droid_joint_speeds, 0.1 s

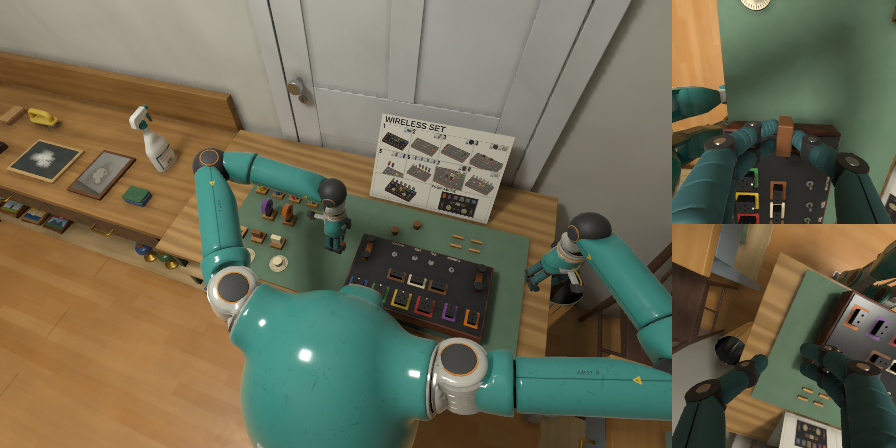R joints 87 103 -72 115 -75 85 94, 377 -409 217, 0 0 -100, -46 89 0, 34, tips 0 -26 145, 12 25 146, -12 25 147. L joints 103 64 -86 127 -83 78 84, 354 137 159, 0 1 -100, 100 0 0, 11, tips 0 15 145, 12 -13 147, -12 -14 146. Torso joints 471. Base. Camera -171 -143 1118, 50 27 -82, 36 -93 -8

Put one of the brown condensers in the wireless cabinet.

[0.01, 0.00, 0.00, 0.00, 0.00, 0.01, 0.00, 0.73, 0.000, 0.000, 0.000, 0.000, 0.000, 0.000, 0.000, 0.000, 0.000, 0.13, -0.76, 0.08, -0.37, 0.02, 0.07, 0.42, 1.00, 0.000, 0.000, 0.000, 0.000, 0.000, 0.000, 0.000, 0.000, 0.000, -0.001, 0.000, 0.000, 0.00]
